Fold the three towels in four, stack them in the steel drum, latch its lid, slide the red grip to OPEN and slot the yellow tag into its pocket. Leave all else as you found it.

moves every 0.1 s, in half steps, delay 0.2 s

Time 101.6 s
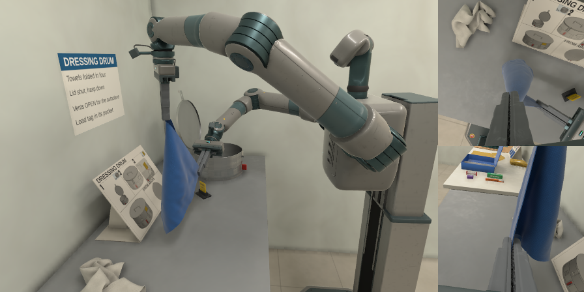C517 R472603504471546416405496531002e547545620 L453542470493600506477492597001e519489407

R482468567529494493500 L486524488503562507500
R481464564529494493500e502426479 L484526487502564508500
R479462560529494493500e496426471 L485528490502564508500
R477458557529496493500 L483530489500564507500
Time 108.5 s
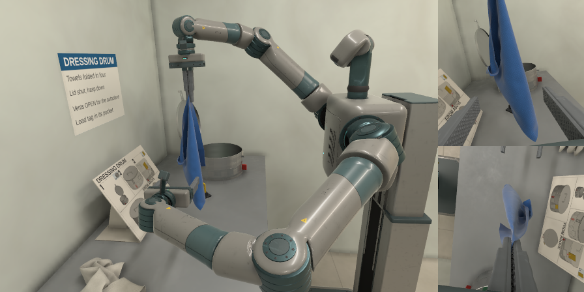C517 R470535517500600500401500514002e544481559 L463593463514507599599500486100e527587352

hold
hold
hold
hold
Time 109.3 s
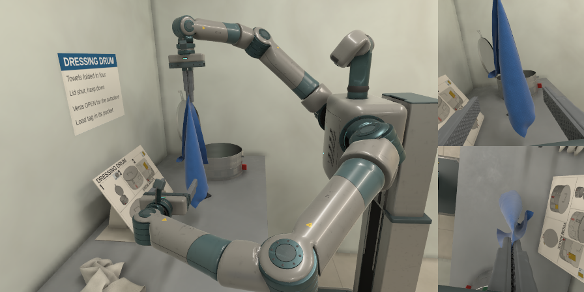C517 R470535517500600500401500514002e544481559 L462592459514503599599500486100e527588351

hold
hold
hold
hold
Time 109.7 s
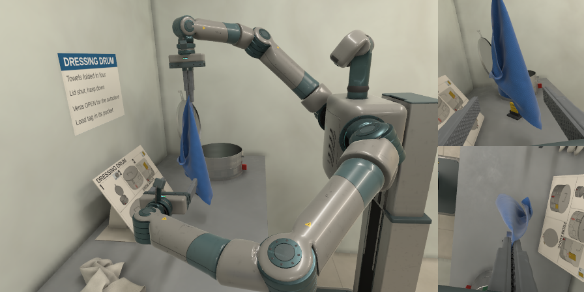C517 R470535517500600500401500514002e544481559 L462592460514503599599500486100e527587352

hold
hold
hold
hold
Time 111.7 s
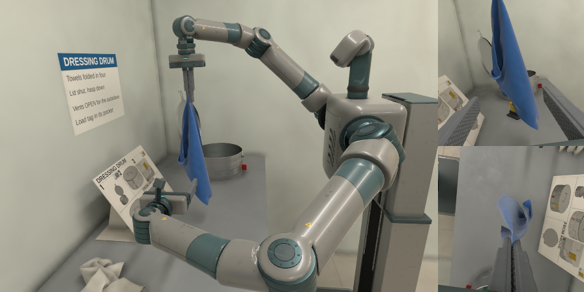C517 R470535517500600500401500514002e544481559 L462592460514503599599500486100e527587352

hold
hold
hold
hold
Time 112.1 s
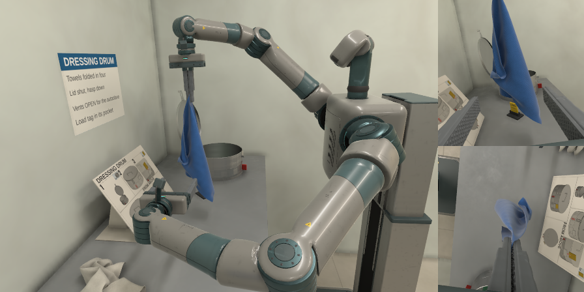C517 R470535517500600500401500514002e544481559 L462592460514503599599500486100e527587352

hold
hold
hold
hold
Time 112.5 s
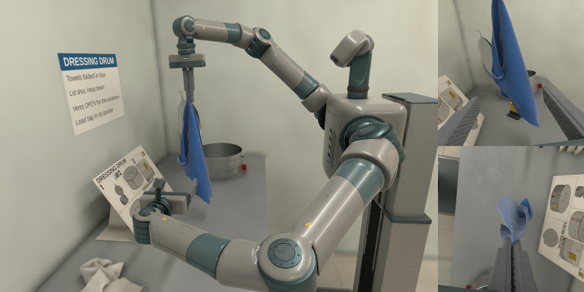C517 R470535517500600500401500514002e544481559 L462592460514503599599500486100e527587352

hold
hold
hold
hold
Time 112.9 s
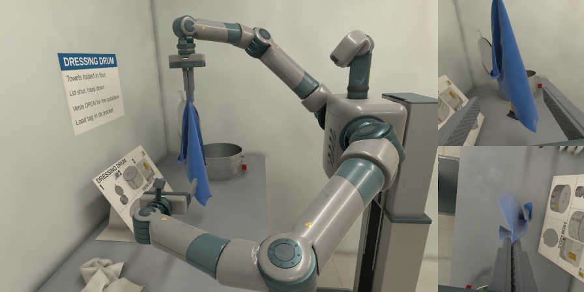C517 R470535517500600500401500514002e544481559 L462592460514503599599500486100e527587352

hold
hold
hold
hold
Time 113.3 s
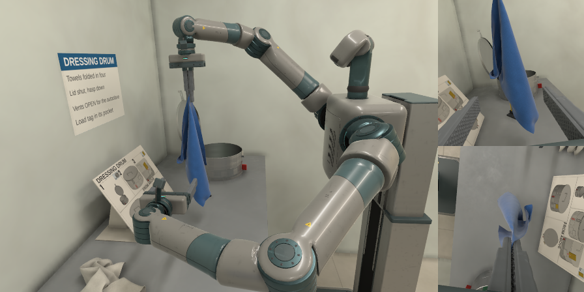C517 R470535517500600500401500514002e544481559 L462592460514503599599500486100e527587352

hold
hold
hold
hold
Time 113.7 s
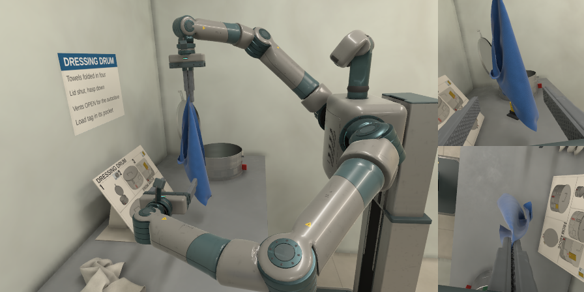C517 R470535517500600500401500514002e544481559 L462592460514503599599500486100e527587352

hold
hold
hold
hold
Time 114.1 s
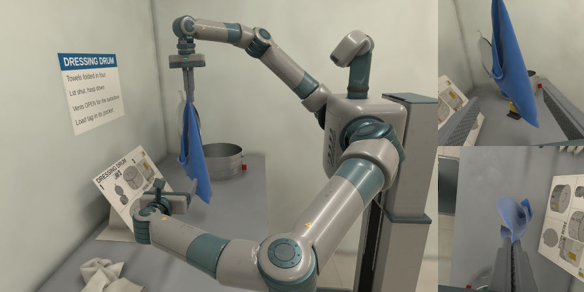C517 R470535517500600500401500514002e544481559 L462592460514503599599500486100e527587352

hold
hold
hold
hold
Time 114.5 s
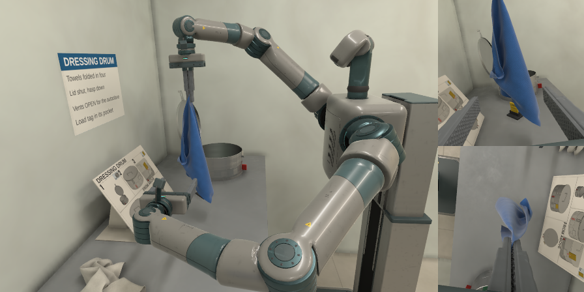C517 R470535517500600500401500514002e544481559 L462592460514503599599500486100e527587352

hold
hold
hold
hold
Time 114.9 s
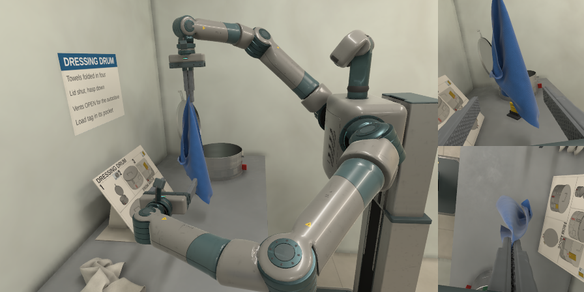C517 R470535517500600500401500514002e544481559 L462592460514503599599500486100e527587352

hold
hold
hold
hold
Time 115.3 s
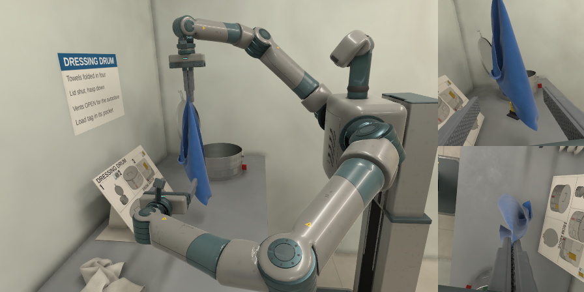C517 R470535517500600500401500514002e544481559 L462592460514503599599500486100e527587352

hold
hold
hold
hold
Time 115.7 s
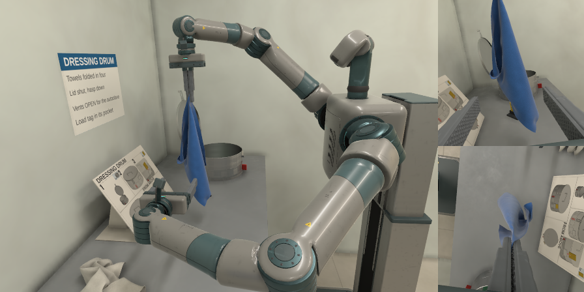C517 R470535517500600500401500514002e544481559 L462592460514503599599500486100e527587352

hold
L499484545500498500460
L496468589500494500460
L493456625500492500460
L492452634500490500460
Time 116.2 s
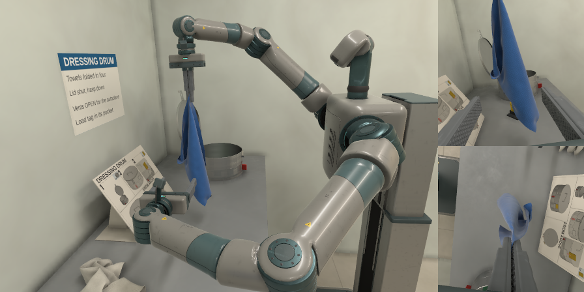C517 R470535517500600500401500514002e544481559 L462592461514503599599500486079e526588352

L492450634500490500500e447484561
L493452633500490500500
L495462622
L500474608500494500500
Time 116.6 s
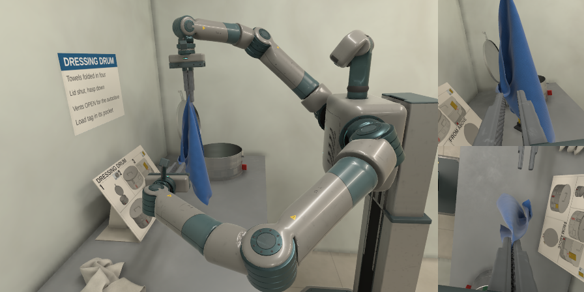C517 R470535517500600500401500514002e544481559 L460584485509503600600500491020e517586363

L503486593
L505496583
L507502577
L505508571
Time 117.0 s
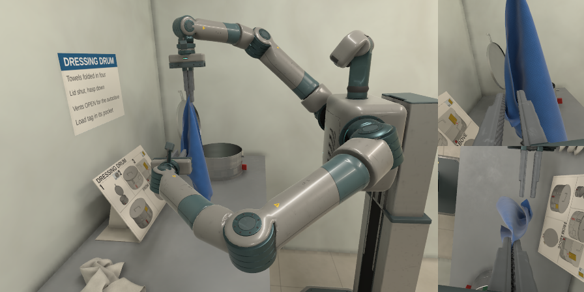C517 R470535517500600500401500514002e544481559 L459580503506503600600500494020e511585373

L506524552
L506544531
L505558511
L505562503e507532512
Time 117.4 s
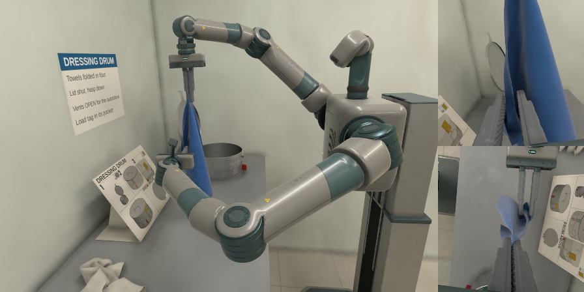C517 R470535517500600500401500514002e544481559 L460581513506503600600500494020e508586379

L504558501e508532510
L506556499
L504538501
hold
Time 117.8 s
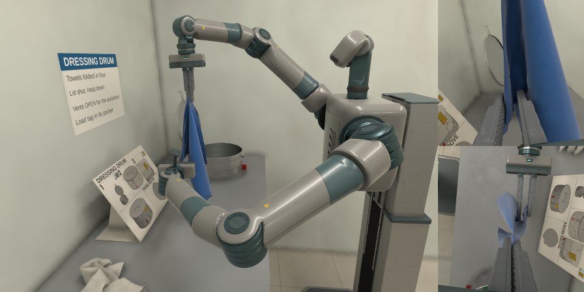C517 R470535517500600500401500514002e544481559 L460593514506503600600500494020e510593381

hold
hold
hold
hold
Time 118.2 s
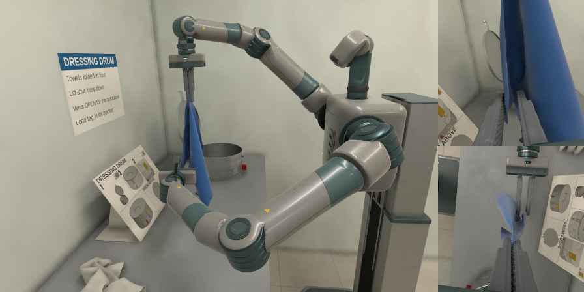C517 R470535517500600500401500514002e544481559 L460597514506503600600500494020e510595381

hold
hold
hold
hold
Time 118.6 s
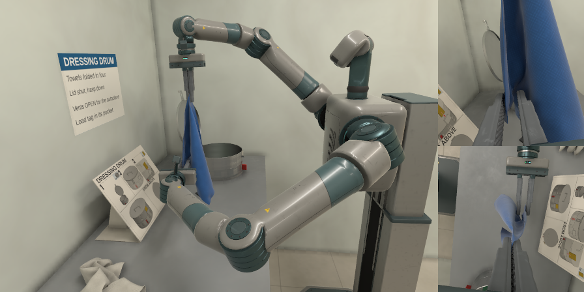C517 R470535517500600500401500514002e544481559 L460597514506503600600500494020e510595381

hold
hold
hold
hold
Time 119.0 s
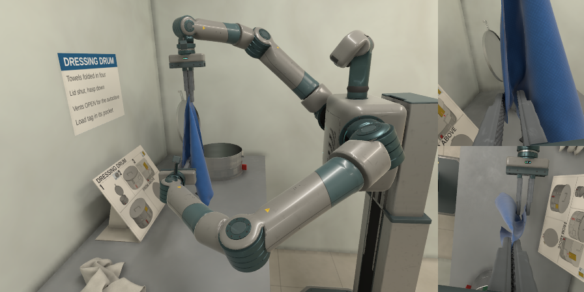C517 R470535517500600500401500514002e544481559 L460597514506503600600500494020e510595381

hold
L503506492
L501510484500500500490
L501512484500500500490
L501506491500500500492
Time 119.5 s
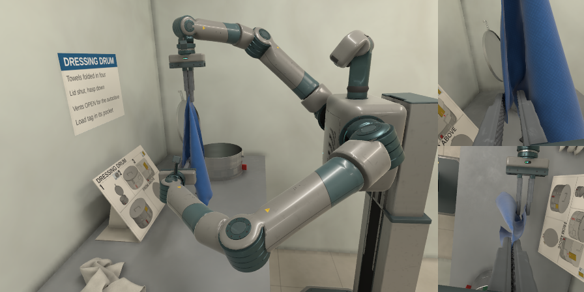C517 R470535517500600500401500514002e544481559 L460597514506503600600500494020e511595380

L504502498500500500495
hold
hold
L503496502
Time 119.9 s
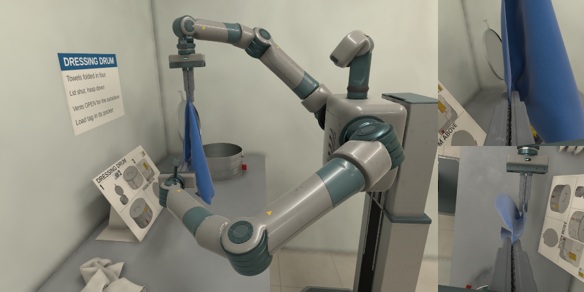C517 R470535517500600500401500514002e544481559 L460598512506503600600500494002e512596380

hold
hold
hold
hold
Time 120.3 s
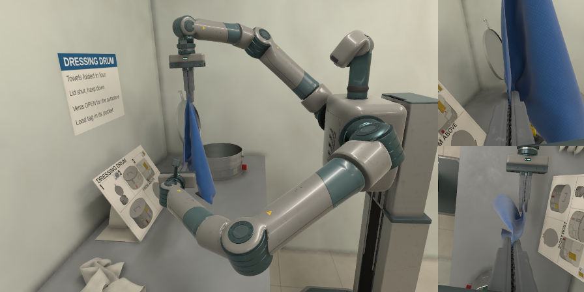C517 R470535517500600500401500514002e544481559 L460598512505503600600500495002e512596380

hold
hold
hold
hold
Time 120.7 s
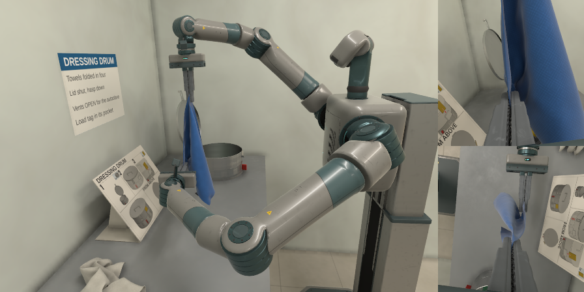C517 R470535517500600500401500514002e544481559 L460598512506503600600500494002e512596380

hold
hold
hold
hold
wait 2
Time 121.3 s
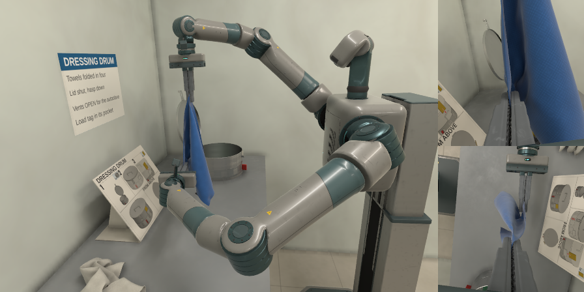C517 R470535517500600500401500514002e544481559 L460598512506503600600500494002e512596380

hold
hold
hold
hold
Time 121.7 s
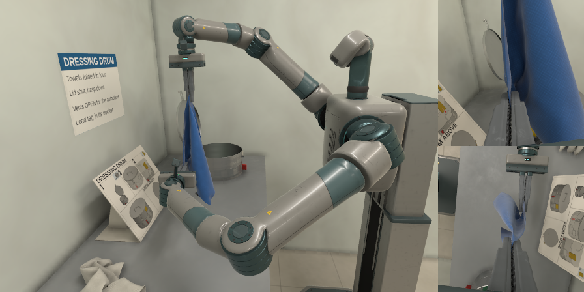C517 R470535517500600500401500514002e544481559 L460598512506503600600500494002e512596380

hold
hold
hold
hold
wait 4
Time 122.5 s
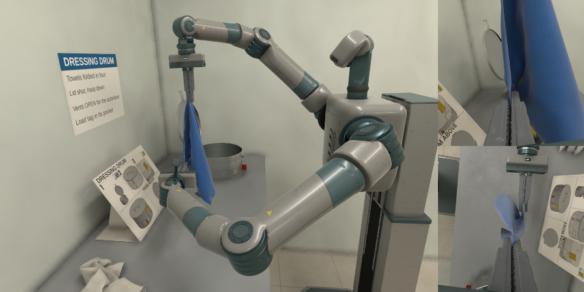C517 R470535517500600500401500514002e544481559 L460598512506503600600500494002e512596380

hold
hold
hold
hold
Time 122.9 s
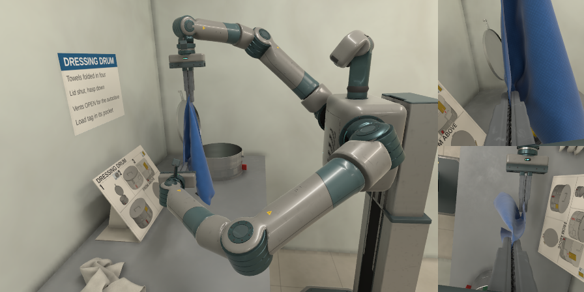C517 R470535517500600500401500514002e544481559 L460598512506503600600500494002e512596380

hold
hold
hold
hold
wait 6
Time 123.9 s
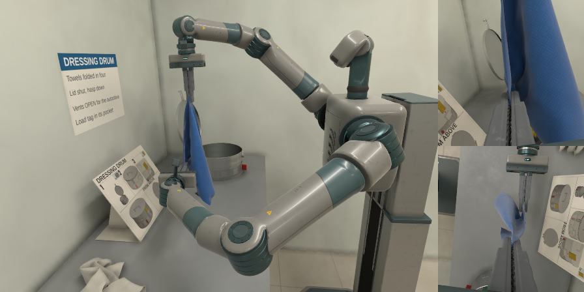C517 R470535517500600500401500514002e544481559 L460598512506503600600500494002e512596380

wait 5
R491506511497500501500 L484502470479502503500
R477516520493500503500 L467504437458504505500
R467528528491500503500 L450500402441504506500
R464536532489500502500 L447496385435504507500
R464544532489500502500 L449484375432502508500
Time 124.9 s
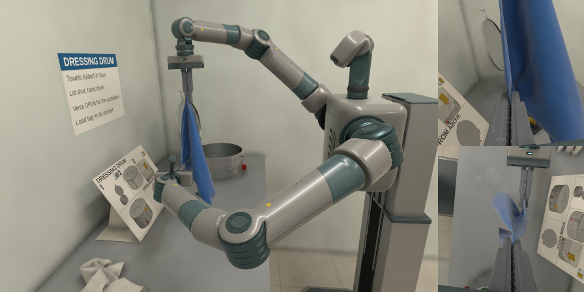C517 R468536519500600498401500514002e543482560 L457599506507516598600501493002e510589377

R464550532489500502500 L452470370432502508500
R466558530492500502500e473540523 L456454372433502506500e492350502
R466564530491500503500e472542524 L460440380433504506500
R466572530491500503500e471546526 L465428395433504506500
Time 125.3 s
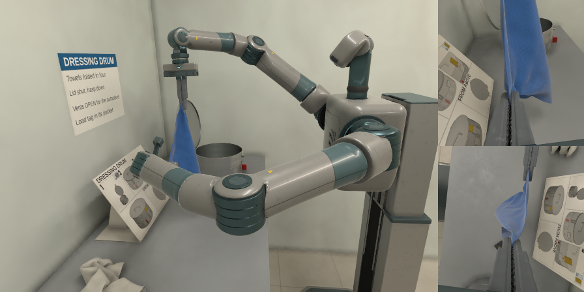C517 R460545525499600491401500515002e539490567 L447595483507556583600502491002e507558371

R466578530489500502500e469554528 L470424412432504508500
R464584532489500502500e468558527 L475424437432504508500
R464588532489500502500 L477430456432504508500
R464594532489500502500 L478440476433504506500
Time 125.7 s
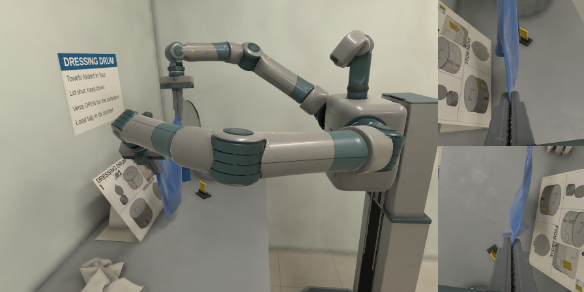C517 R455556529498599486401500514002e536495571 L442585468506579560599501489002e507540375

R468592529491500503500 L481452489436504505500
R478566522 L488468499453504505500
R489534512
hold
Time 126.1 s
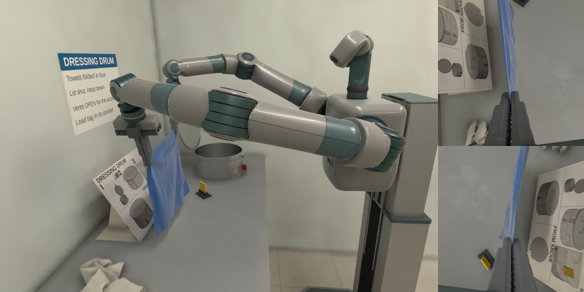C517 R448574534497598480401500515002e531506577 L437575463504597525599500486002e504521396

R502498497500500500500 L505498496497500501500
hold
R503498499
R503500502
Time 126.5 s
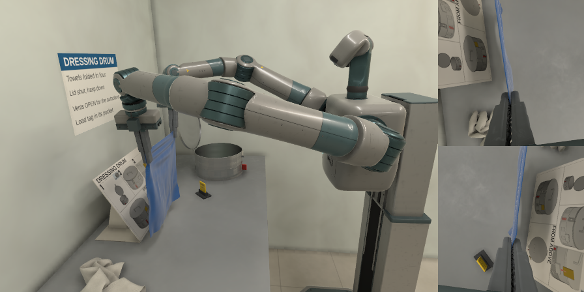C517 R447575534497598479401500515002e531507578 L437575463503598520599500486002e504519399

hold
hold
hold
hold
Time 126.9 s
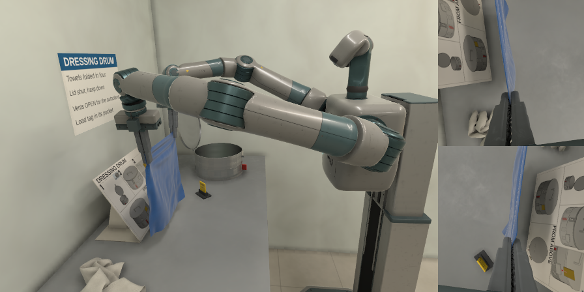C517 R447575535497598479401500515002e531507578 L437575463503598520599500485002e504519399

hold
hold
hold
hold
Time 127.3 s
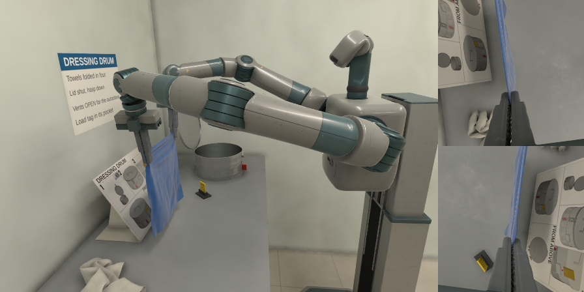C517 R447575534497598479401500515002e531507578 L437575463503598520599500486002e504519399

hold
hold
hold
hold
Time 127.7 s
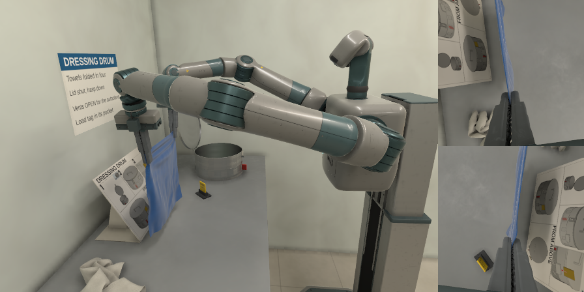C517 R447575534497598479401500515002e531507578 L437575463503598520599500485002e504519399

hold
hold
hold
hold
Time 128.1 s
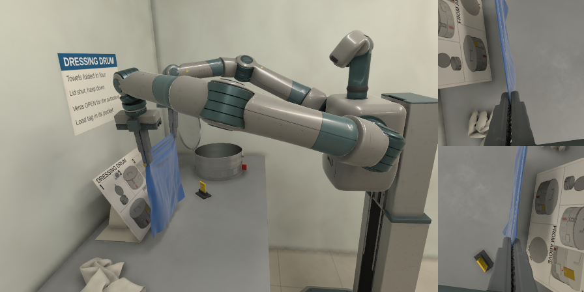C517 R447575534497598479401500515002e531507578 L437575463503598520599500485002e504519399

hold
hold
hold
hold
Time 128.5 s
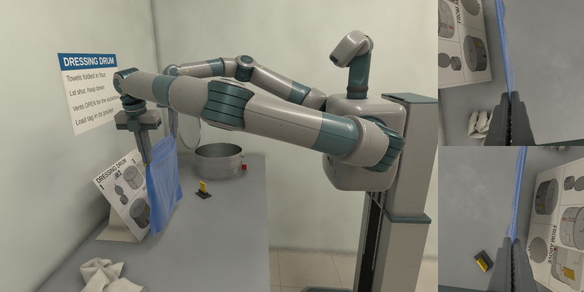C517 R447575534497598479401500515002e531507578 L437575463503598520599500485002e504519399

hold
hold
hold
hold
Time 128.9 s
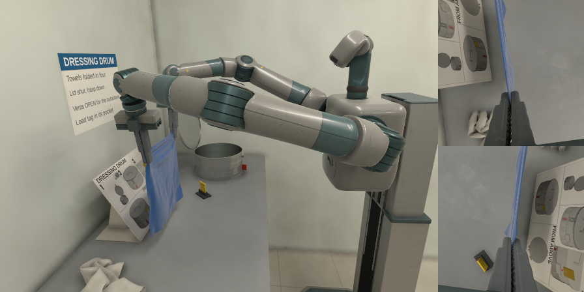C517 R447575534497598479401500515002e531507578 L437575463503598520599500485002e504519399

hold
hold
hold
hold
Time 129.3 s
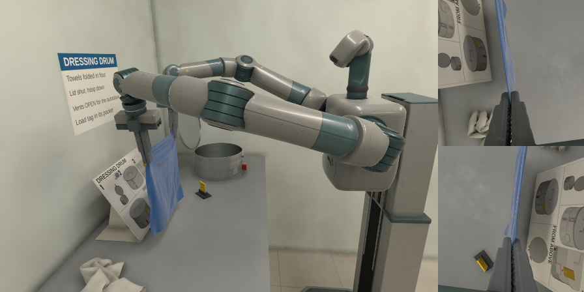C517 R447575534497598479401500515002e531507578 L437575463503598520599500485002e504519399

R537524496 L537524496
R572550490e528486545 L572550490
R600570487e537488563 L599570485
R609574484e534506571 L609574484
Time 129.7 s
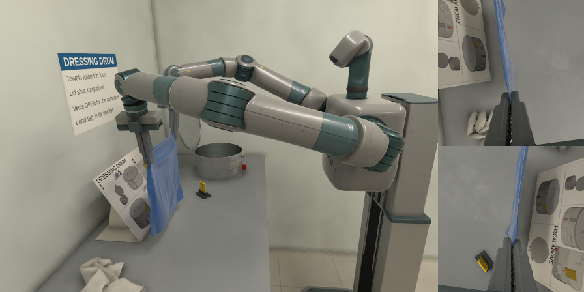C517 R451579534497598479401500515002e533506581 L441579463503598520599500486002e505520394

R608576486e528518567 L609576484
R603580487 L604582485
R598582486 L598584486
R595584487e513528542 L595584487e517528446
